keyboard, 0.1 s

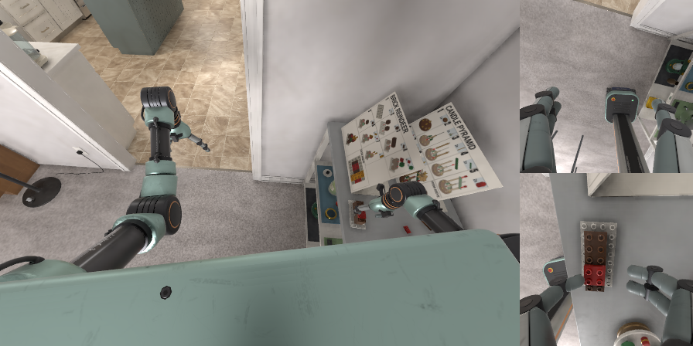R 456 769 241, -1 100 4, 100 1 -6, 55, tips 0 -38 134, 12 34 133, -12 34 133. L -281 585 433, 0 100 0, 99 0 10, 126, tips 0 75 145, 12 -74 147, -12 -74 147. Base. Camera 832, 0 87 49, 100 0 0

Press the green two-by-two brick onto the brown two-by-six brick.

R> a2 r9 s1 q1 x9 thumb 0 2 -1 index 0 -1 0 middle 0 -1 0
